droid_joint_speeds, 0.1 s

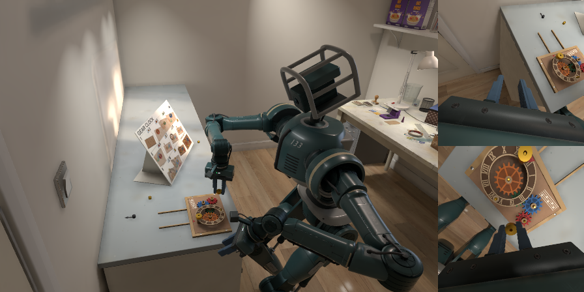R joints 81 24 -80 112 -95 100 21, 376 -46 88, -1 -2 -100, 91 -42 0, 22. L joints 17 84 -20 133 -109 51 18, 428 270 114, 58 -34 -74, -51 -86 0, 32. Torso joints 319. Base. Camera 595 893 836, -19 -85 -49, -98 21 2

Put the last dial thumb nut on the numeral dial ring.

[0.02, -0.55, -0.10, -0.47, -0.09, -0.06, -0.39, 1.00, 0.00, -0.01, 0.00, 0.00, 0.00, 0.01, 0.00, 0.71, 0.000, 0.000, 0.000, 0.00]
